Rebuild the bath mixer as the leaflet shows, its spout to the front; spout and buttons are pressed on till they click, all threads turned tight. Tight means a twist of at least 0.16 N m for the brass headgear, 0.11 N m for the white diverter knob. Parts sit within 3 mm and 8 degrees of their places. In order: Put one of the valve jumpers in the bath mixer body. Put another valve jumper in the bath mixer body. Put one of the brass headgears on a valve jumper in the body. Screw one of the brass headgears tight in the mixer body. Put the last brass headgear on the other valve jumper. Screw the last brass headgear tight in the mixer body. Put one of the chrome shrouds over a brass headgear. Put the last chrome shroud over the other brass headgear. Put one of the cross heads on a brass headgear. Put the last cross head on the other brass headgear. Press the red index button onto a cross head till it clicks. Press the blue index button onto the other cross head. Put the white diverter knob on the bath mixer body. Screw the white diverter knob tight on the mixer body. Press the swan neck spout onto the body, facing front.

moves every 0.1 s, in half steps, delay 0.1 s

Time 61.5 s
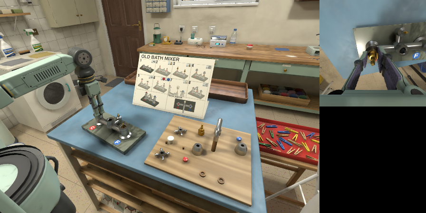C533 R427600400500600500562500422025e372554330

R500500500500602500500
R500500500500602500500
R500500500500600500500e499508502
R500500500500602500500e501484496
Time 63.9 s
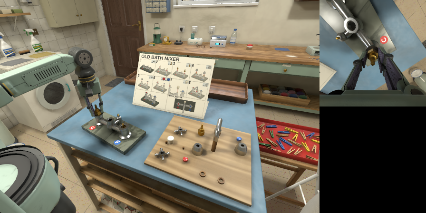C533 R427601400500600500405500467032e373553330

R500500500
hold
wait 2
R500486500
R500466500
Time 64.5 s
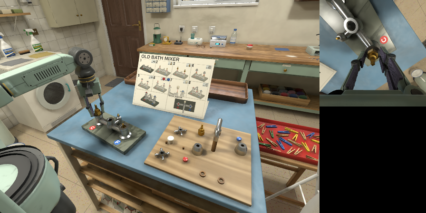C533 R427600400500600500405500468037e373553330

R500434500
R503412499504500499500
R515414499523498499500
R528426497544494500503
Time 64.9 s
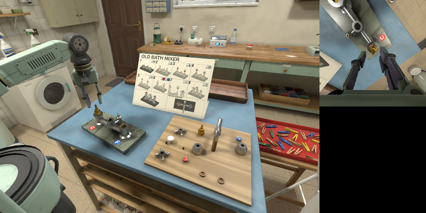C533 R429584400500600507406502467037e374545328

R539444496558492498500
R546456496561494495500
R555464493561494493500
R568468491561494488500
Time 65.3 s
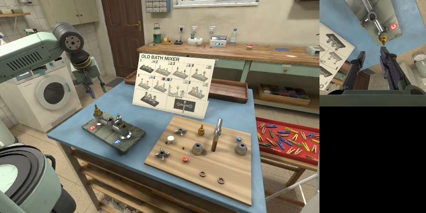C533 R438573399501587549408519467040e368543316

R587472484552494481500
R603476481542496476500
R621482476528500471500
R631488473516502470500
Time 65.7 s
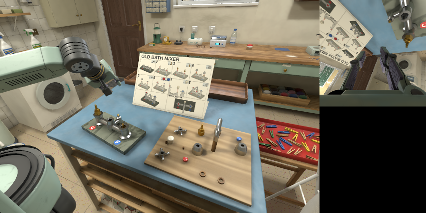C533 R460568395511567574414543474040e370542319

R633494472504504468500
R635498473497506465500e559506582
R638500471492506466500
R638502471489506469500
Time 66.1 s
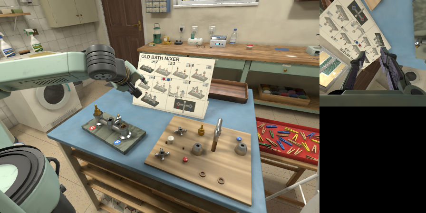C533 R485567390526562574424561476040e378541331

R631504471483506474500
R629510471480504477500
R629520471471502484500
R618532473463500496500
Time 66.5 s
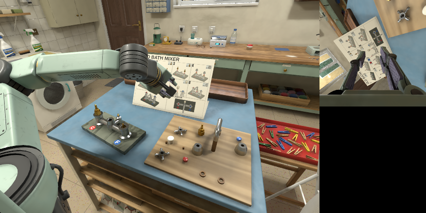C533 R514569384540565565436570469040e397540348

R600544476455498509500
R583552479451496520500e620506543
R562556483449494528500
R549558484450494532500
